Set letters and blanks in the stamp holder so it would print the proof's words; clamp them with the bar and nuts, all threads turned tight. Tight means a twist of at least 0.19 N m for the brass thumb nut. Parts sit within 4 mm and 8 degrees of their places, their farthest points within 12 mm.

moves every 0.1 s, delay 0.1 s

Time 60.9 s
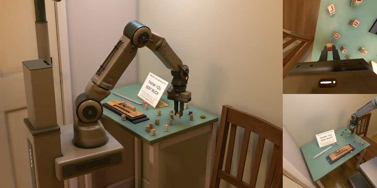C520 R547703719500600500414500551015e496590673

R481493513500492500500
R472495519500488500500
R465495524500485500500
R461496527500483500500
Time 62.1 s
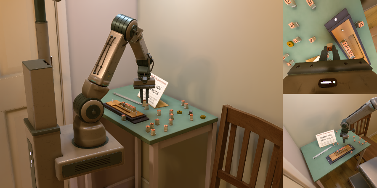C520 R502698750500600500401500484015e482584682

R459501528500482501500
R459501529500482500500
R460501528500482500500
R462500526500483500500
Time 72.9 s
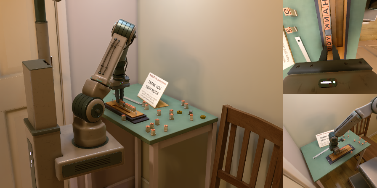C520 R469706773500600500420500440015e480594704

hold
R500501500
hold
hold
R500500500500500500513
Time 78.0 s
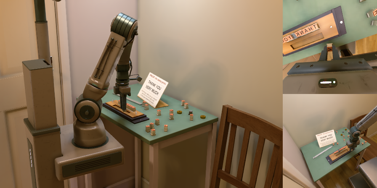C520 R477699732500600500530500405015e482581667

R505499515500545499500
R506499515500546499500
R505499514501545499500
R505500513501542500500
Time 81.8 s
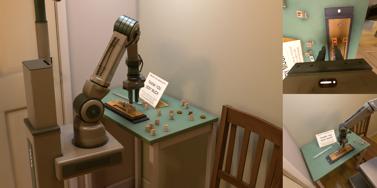C520 R491700756500600500423500436028e484586685

R524501536500496499500e521523522
R522503534500496500500e517522522
R520504531500497500500
R516506523500498500500
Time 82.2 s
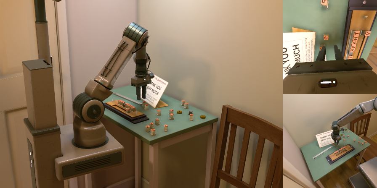C520 R501701771500600499427499431028e493596694

R511507516501498500500
R506505508
hold
hold
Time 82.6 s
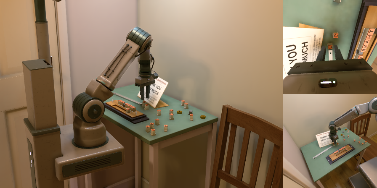C520 R505703777499600500429500430028e497602700

hold
R500505500500499500500
R500510500
R500514500500499500500
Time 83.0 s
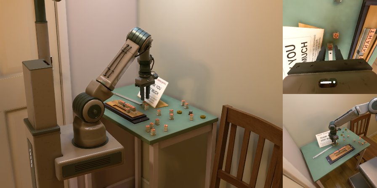C520 R505705777500600500429500429028e497602700

R500515499
R500513499
R500509500
hold
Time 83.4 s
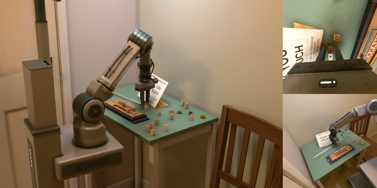C520 R505710777500600500430500429028e498605702

hold
hold
hold
R500500500500500500484
hold
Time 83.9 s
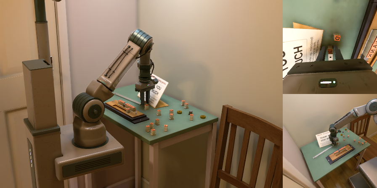C520 R505711777500600500430500429028e498605702

hold
hold
R500499500
R500492500
R500483500
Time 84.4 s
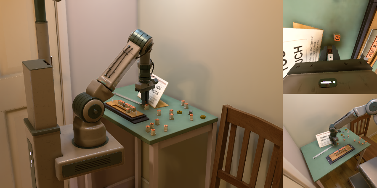C520 R505711777500600500430500429015e498605702

R500476499
R499475499500501500500
R498481498500506500500
R496490496500514500500
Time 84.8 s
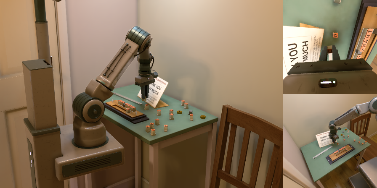C520 R505701777500600500429500430015e496601699

R493496492500524500500
R490497489500532500500
R489496488500537500500
R489497487500540500500
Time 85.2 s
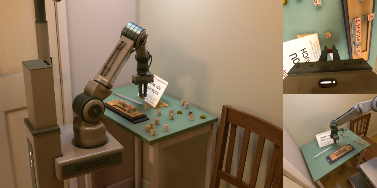C520 R501699773500600500407500462015e491596698

R488498487500542500500
R488498487500542500500
R488498486500542500500e483488495
R488498486500543500500e483489494
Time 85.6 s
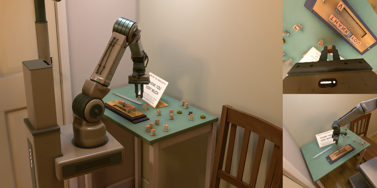C520 R496698767500600500403500523015e482590696

R488499487500543500500
R488499487500542500500
R488500486500542500500
R488500486500542500500
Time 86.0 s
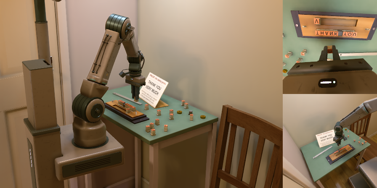C520 R491697762500600500435500576015e474585694

R488500487500542500500
R488500488500542500500
R488500487500542500500
R488500486500542500500
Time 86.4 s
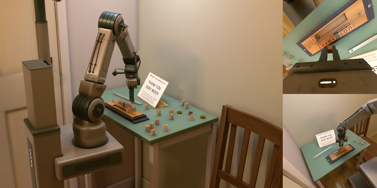C520 R486698756500600500493500600015e467582692

R488500486500542500500
R488500487500542500500
R489501488500540500500
R490501489500536500500
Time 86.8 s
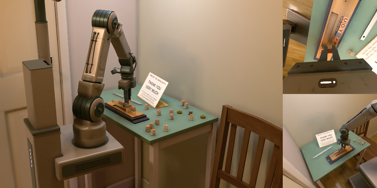C520 R481698750500600500553500585015e460579689

R493501491500527500500
R495500494500519500500
R497501497500510500500
hold
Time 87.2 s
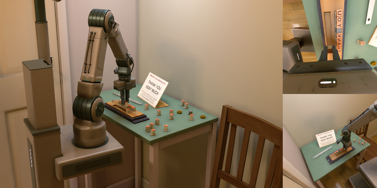C520 R478698747500600500580500560015e456578687

hold
hold
R502504499500499500500
R503509498
R502513498500499500500
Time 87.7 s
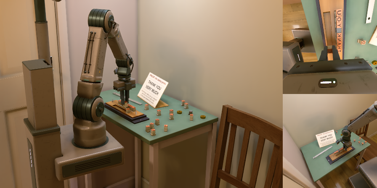C520 R478700747500600500580500560015e457578688

R501514499
R500512499
R500510499
R500507498
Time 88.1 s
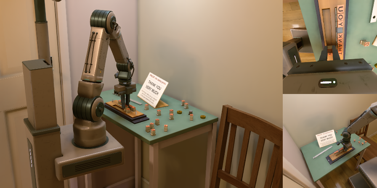C520 R479705746500600500580500561015e458580691

R501505499
R501503499
R501501499
hold
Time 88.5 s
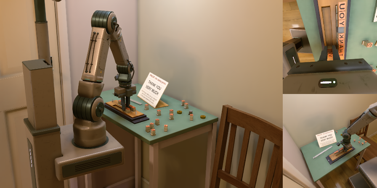C520 R479707746500600500579500561015e459580692

hold
hold
R500500500500500500513
hold
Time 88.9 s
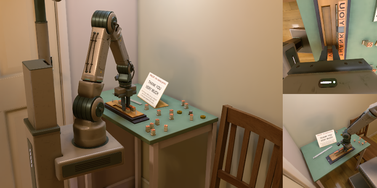C520 R479707746500600500580500561016e459580692

hold
hold
R500495499
R500485499
R502482496
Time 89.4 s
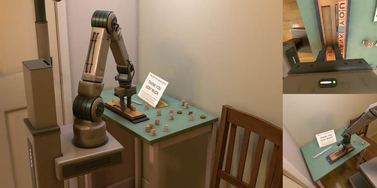C520 R479706745500600500580500561028e458579690

R506488490
R512495480500501500500
R517497470500502500500
R520497463500503500500
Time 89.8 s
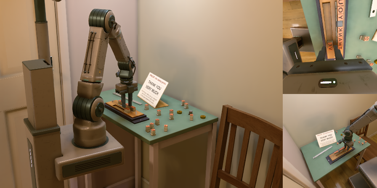C520 R482701741500600500580500560028e457577685

R523498459500503500500
R525499457500503500500
R525499456
R524500456499502500500
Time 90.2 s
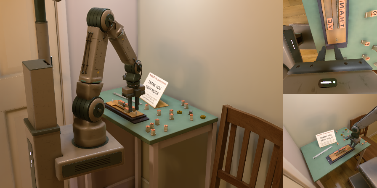C520 R492700724500600501582500557028e457575676

R524500456499503500500
R525501456500503500500
R525502456500503500500
R524503458499503500500
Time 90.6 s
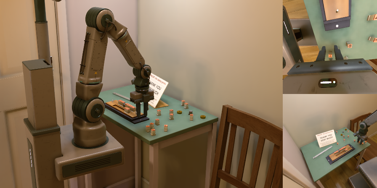C520 R502700705500600500584500554028e457574669

R522504461499502500500
R518505467500502500500
R514506476
R509505486
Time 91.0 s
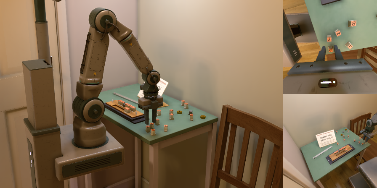C520 R512702688499600500586500551028e460574667

hold
hold
R500500500
hold
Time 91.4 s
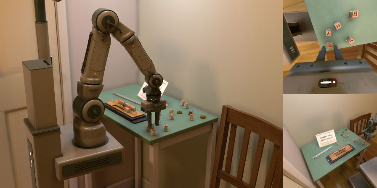C520 R514703684500600500586500550028e462575667

R500503499
R501508499
R502513499500499500500
R502515499
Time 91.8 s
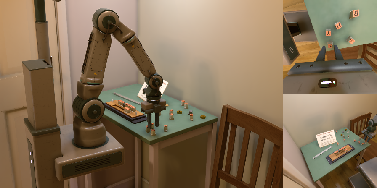C520 R514705684500600500586500550028e464575668

R500514500
R500510500
R500506500
hold
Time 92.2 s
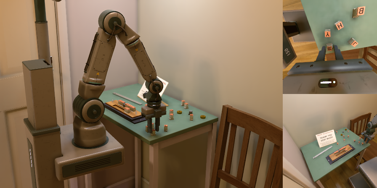C520 R515710684500600500586500551028e469577670

R500501500
hold
hold
R500500500500500500484
hold
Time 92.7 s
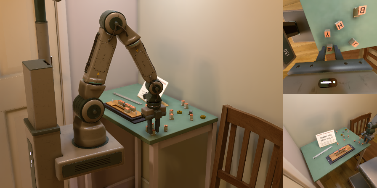C520 R515711684500600500586500551028e470577671

hold
hold
R500495500
R500487500
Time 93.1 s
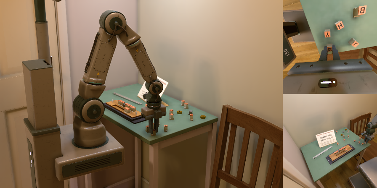C520 R515711684500600500586500551015e470577671

R500480500
R500475500
R498477502500496500500
R495486507500489500500
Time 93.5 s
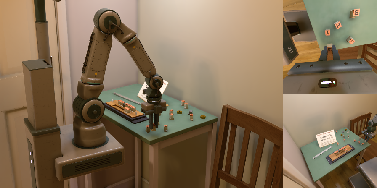C520 R515703684500600500586500551015e463575667

R492493515500479500500
R488496522499469500500
R484496527500462500500
R482497530500457500500
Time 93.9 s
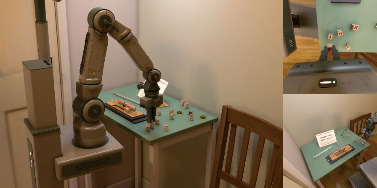C520 R511699690500600500567500574015e458574665

R482497531500455500500
R482498532500455500500
R482498532500455500500
R481499532500454500500
